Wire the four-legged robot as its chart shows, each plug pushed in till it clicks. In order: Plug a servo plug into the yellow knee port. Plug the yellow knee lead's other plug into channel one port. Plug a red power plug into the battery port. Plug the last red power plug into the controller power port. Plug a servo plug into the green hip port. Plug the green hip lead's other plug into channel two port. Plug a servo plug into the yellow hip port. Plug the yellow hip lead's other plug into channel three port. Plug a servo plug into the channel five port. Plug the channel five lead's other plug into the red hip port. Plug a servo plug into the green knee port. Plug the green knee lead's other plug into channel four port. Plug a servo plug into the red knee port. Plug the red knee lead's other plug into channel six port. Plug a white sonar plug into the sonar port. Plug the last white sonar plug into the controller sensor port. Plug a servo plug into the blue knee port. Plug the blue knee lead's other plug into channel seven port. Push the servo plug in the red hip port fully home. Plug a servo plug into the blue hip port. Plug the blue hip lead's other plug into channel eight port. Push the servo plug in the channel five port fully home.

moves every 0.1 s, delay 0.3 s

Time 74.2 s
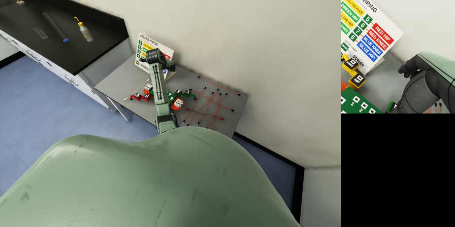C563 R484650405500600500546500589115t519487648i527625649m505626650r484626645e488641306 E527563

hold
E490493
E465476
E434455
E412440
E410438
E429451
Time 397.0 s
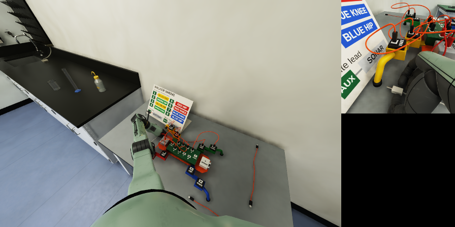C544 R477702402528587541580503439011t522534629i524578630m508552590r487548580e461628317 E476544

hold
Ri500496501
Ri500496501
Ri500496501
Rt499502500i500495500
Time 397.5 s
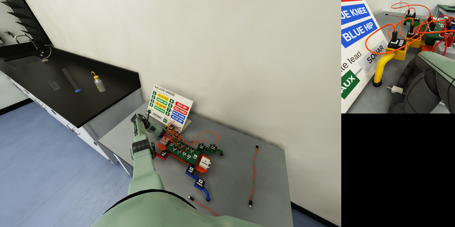C544 R477702402528587541580503439006t523538629i524575630m508552590r487548580e461628317 E476544

Rt500503500i501495500
Rt500504500i501495500
Rt500501499i500498499
Rt501506497i501494497m500500497r500500497
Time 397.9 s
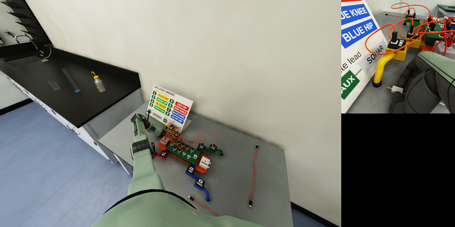C544 R477702402528587541580503439003t522540629i524571631m508552590r487548580e461629317 E476544

R500499500t501510495i502490494m500500496r500500496
R499489500
R495477500t501507497i501492496m500500496r500500496
R484469497501499500500t500504499i500495498m501500496
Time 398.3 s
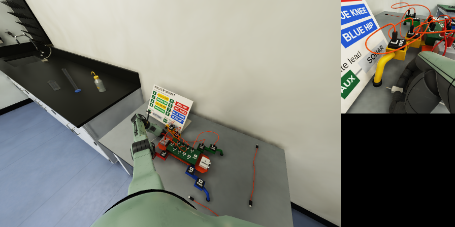C544 R477702402528587541580503439000t522541628i525569631m508552589r487548579e461628317 E476544

R474467494502498500500t500505498i500494497r500500497
R475476492504496501500t501506498i501493497m500500496r500501497
R482485491506494502500t501507497i501492496m500500496r500501497
R486488490507493502500t501508497r500501497
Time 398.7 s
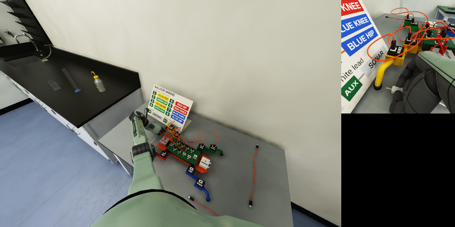C544 R474694401527587542580504440000t522542628i525569631m508552583r487548574e461632313 E476544

R485487489508493502500i502491496m500501497r500501497
R484485485509492502500
R484482481509491501500m500501498r500501498
R484481480509491501500r500502499
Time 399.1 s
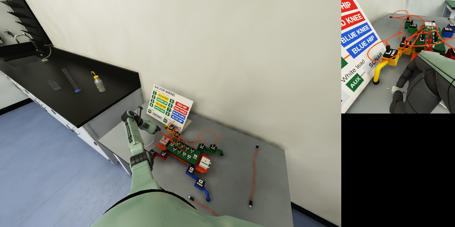C544 R464685398521584551584510448000t522542628i524569631m508552579r487549570e460641304 E476544

R482478477510491501500
R480473471511491500500
R478468467512490499500
R476464465512489498500
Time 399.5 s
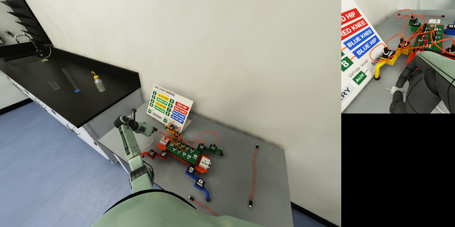C544 R457677391511576564590519461000t522542628i525568631m508553576r487551568e461651291 E476544

R476462465512490496500
R477462468512491495500
R476459472512492493500
R476455477511494492500
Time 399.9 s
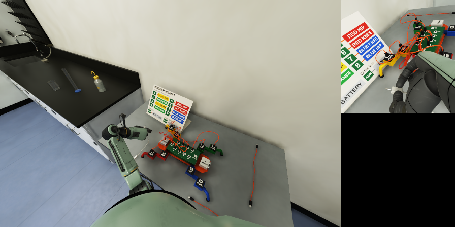C544 R447662378501564577595523479000t522542628i525568631m508553576r487552568e462659276 E476544

R477452481509496491500
R477448486508497490500
R477445492507499490500
R479444498506500491500
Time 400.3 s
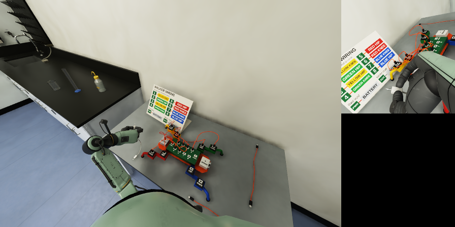C544 R436643366496551586599516495000t522542628i525568631m508553576r487552568e459661267 E476544

R482442503504501493500
R486441506503501495500
R493441509502501496500t502507497i501493496m500501499
R501441510501503496500t502508497i501492495
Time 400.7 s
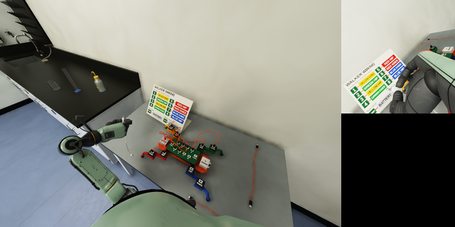C544 R427619362501542591600502498000t522542628i525568631m508553576r487552568e447655271 E476544

R510444509500506494500
R519451508498509491500
R528461506497512488500
R537474505495516487500
